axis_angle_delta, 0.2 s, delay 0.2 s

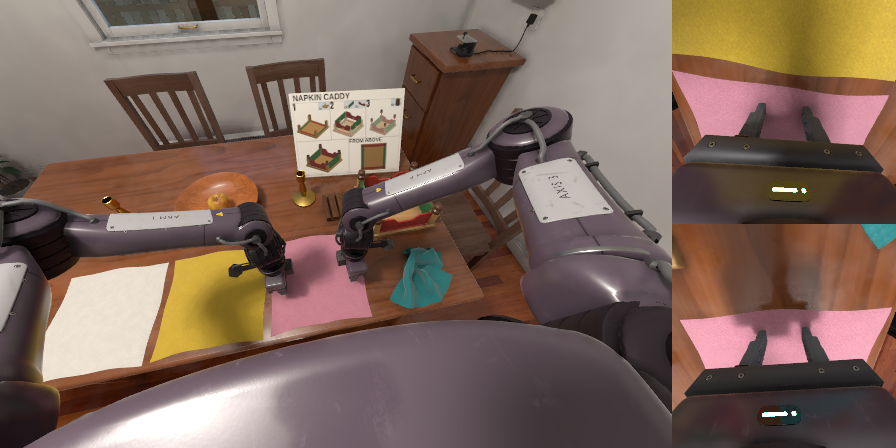R 378 -117 13, 0 0 -100, -100 1 0, 50. L 383 94 13, 0 0 -100, 100 -1 0, 51. Base. Head -12 56. Camera 125 -15 665, 54 -12 -83, -21 -98 0

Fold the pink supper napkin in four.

right position: 0.0 -0.1 -0.3
left position: 0.0 0.0 -0.3; rotation: -0.79 0.60 0.10 0.1; gripper: 4.9
base: 0.0 0.0 0.0
